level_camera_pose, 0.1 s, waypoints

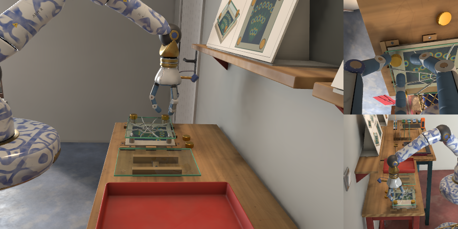R -2 266 946, 1 100 0, -53 1 -85, 38, tips 0 -27 147, 23 13 146, -23 13 147. Base. Camera 342, 2 29 96, 100 -6 0
R499567486501600500447501415038t500500500i500500500m500500500 B500500500

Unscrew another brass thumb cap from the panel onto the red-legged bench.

R498572489500600500415500447037 B500501499
